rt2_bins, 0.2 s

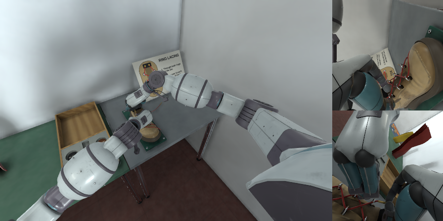R 725 -86 971, 43 15 -89, -16 98 9, 0, tips 24 49 133, 28 66 135, 9 56 79. L 657 -90 960, 80 20 -57, -28 96 -6, 7, tips 21 -39 153, 23 -77 155, 9 -54 93. Base. Head -23 45. Camera 121 -33 1536, 65 -28 -71, -40 -92 0

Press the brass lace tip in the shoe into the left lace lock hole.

0 137 142 141 139 138 150 255 128 126 129 128 130 129 128 128 128 121 135 134 131 125 131 241 128 128 128 128 128 128 128 128 128 128 128 128 128 128
